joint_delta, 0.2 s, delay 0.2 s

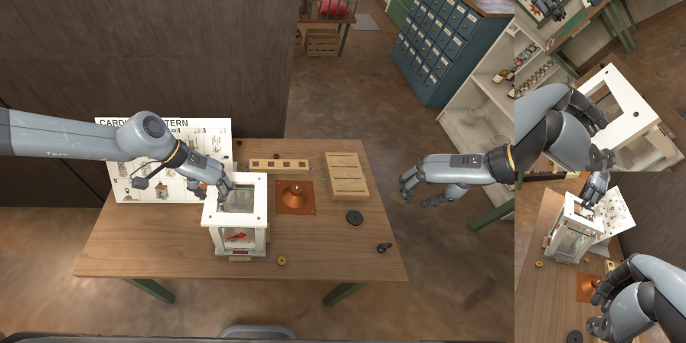R joints 75 125 -90 137 129 -42 -53, 386 -331 1168, 0 0 -100, 50 87 -1, 14, tips 17 31 123, 25 62 124, 6 62 124, -13 40 66. L joints 90 74 -121 110 -34 31 94, 439 121 1083, -1 0 -100, 0 100 0, 25, tips 16 -26 123, 25 -68 124, 6 -68 124, -14 -42 56. Torso joints 853. Base. Head 1 53. Camera 125 0 1600, 60 1 -80, 2 -100 0

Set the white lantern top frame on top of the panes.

R500500499499501500498501t500500500i500500501m500500500r500500500 L494495505499502494494485t505462483i498520493m500519492r500500501 B500500500
